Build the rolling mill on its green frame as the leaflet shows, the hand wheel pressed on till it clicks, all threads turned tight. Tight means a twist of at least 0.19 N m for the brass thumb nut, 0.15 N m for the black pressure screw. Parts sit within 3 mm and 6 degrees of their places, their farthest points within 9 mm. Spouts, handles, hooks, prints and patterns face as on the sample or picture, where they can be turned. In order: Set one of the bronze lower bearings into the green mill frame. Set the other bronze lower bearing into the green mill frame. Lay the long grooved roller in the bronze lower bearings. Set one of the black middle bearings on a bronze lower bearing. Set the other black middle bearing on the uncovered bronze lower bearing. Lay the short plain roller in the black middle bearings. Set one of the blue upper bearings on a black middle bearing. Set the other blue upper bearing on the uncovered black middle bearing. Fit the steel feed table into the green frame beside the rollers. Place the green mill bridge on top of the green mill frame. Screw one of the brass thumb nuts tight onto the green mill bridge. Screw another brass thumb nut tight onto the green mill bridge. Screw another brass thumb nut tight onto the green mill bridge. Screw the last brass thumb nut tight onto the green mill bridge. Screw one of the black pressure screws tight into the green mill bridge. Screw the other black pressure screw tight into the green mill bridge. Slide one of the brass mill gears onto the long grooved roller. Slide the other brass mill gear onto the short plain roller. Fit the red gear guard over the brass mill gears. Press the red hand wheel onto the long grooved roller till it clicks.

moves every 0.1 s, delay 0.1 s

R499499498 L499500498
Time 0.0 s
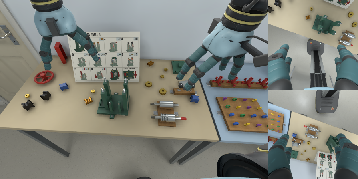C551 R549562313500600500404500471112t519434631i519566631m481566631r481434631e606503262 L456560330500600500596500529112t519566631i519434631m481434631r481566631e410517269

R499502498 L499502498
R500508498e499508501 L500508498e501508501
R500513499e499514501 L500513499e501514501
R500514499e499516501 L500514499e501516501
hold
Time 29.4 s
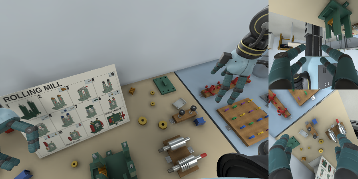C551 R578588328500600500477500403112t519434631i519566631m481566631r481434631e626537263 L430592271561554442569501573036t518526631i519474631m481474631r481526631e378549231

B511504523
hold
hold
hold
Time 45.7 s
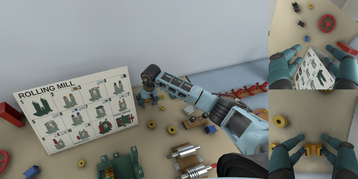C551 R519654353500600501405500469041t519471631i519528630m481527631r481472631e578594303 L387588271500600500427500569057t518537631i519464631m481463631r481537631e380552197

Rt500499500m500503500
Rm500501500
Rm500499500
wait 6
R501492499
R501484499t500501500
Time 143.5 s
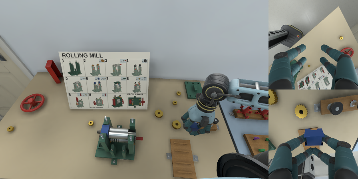C551 R558630305497598480598499482025t519481630i519522631m481504626r481494626e623553275 L387587271500600500427500569035t518526631i519475631m481474631r481526631e379550198

R421504507
R426515506
R432528505
R447537504501501501500
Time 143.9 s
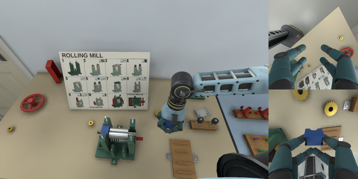C551 R534632307498598479598499482025t519481630i519522631m481504626r481494626e608553300 L387587271500600500427500569035t518526631i519475631m481474631r481526631e380550197

R462539502
R479529501
R490517500
hold
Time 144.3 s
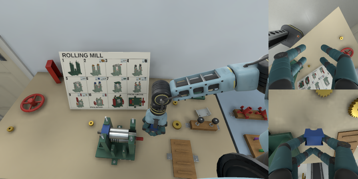C551 R522643308497598479598499481025t519481630i519522631m481504626r481494626e594558312 L387588271500600500427500569035t518526631i519475631m481474631r481526631e380550197

hold
hold
hold
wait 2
R502499499
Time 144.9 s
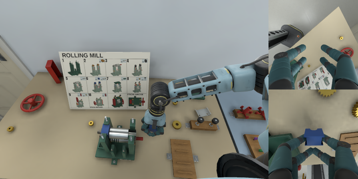C551 R521644308497598480598500481025t519481630i519522631m481504626r481494626e593559312 L387588271500600500427500569035t518526631i519475631m481474631r481526631e380550197

hold
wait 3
R501500500
R501501500
R501503500
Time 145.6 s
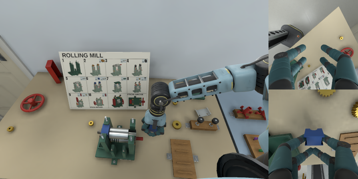C551 R522644308496598480598500481025t519481630i519522631m481504626r481494626e593559312 L387587271500600500427500569035t518526631i519475631m481474631r481526631e380550197

R501504500500499500500
R500506500
R500506500
R500506500t500528487i500456471
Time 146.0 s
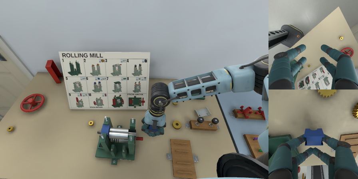C551 R522646308497598480598500482025t519481630i519522631m481504626r481494626e593560312 L387587271500600500427500569035t518526631i519475631m481474631r481526631e380550197

R501506500500500500500
R501506499
R501507499
R501507499
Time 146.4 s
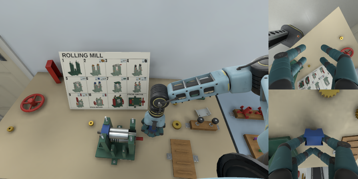C551 R522648308497598479598499482025t519481630i519522631m481504626r481494626e592561313 L387587271500600500427500569035t518526631i519475631m481474631r481526631e380550197

R501507500
R501506500
R501505500e497499502
R501504499
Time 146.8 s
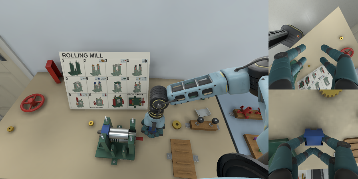C551 R522651309497598479598499482025t519481631i519522631m481504626r481494626e591562313 L387587271500600500427500569035t518526631i519475631m481474631r481526631e380550197

R501499499
hold
hold
hold
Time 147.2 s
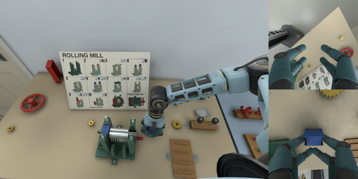C551 R522651309497598480598499482025t519481631i519522631m481504626r481494626e591561313 L387588271500600500427500569035t518526631i519475631m481474631r481526631e380550198

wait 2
Rt500518493i500471486m500484490r500516490
R501500499t500503500i500495499m500497499r500503499
Rt500498500i500502500m500502500r500498500
Rt500496500i500503500m500504500r500497500
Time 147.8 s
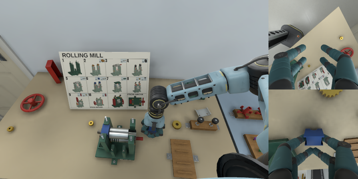C551 R522651309497598480598499482027t519480631i519523631m481505626r481493627e591561313 L387587271500600500427500569035t518526631i519475631m481474631r481526631e380550197

Rt500492500i500507500m500512502r500489502
Rt500489500i500510500m500518503r500483503
Rt500493500i500506500m500518504r500483504
Rt500498500i500501500m500514503r500487503
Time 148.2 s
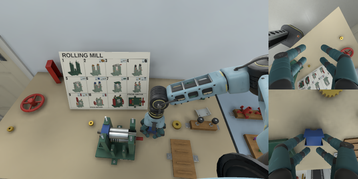C551 R522651309497598480598499482044t519470631i519531631m481518629r481481629e591561313 L387587271500600500427500569035t518526631i519475631m481474631r481526631e380550197

hold
Rm500505501r500495501
Rr500497500
hold
hold
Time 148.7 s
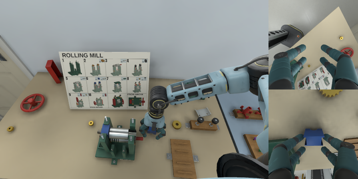C551 R522651309497598480598499482044t519470631i519531631m481529631r481471631e591561313 L387587271500600500427500569035t518526631i519475631m481474631r481526631e380550197

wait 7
R501491500
R501482502t500501500i500499500m500499500r500501500
R502471504t500506499i500491498m500491498r500508498
R502464506500498501500t500501500i500499500m500499500r500501500
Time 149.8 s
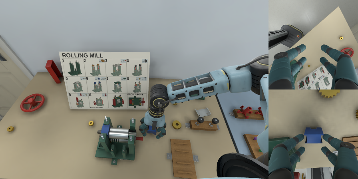C551 R522647309497598480598499482043t519471631i519530631m481529631r481470631e592560313 L387587271500600500427500569035t518526631i519475631m481474631r481526631e380550197

R502468505501487502500t500507499i500489498m500489498r500511498
R502476505504474504500t500498501i500502501m500503501r500498501
R502487503506461505500
R502495502507454506500
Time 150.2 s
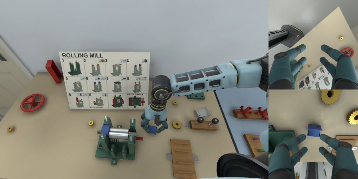C551 R522638311497598481600502498034t519474631i519524631m481524630r481476630e594556312 L387587271500600500427500569035t518526631i519475631m481474631r481526631e380550197

R502499502507450506500t500499500
R502502502507449506500i500501500
R502502501507448505500
R502503501507448504500
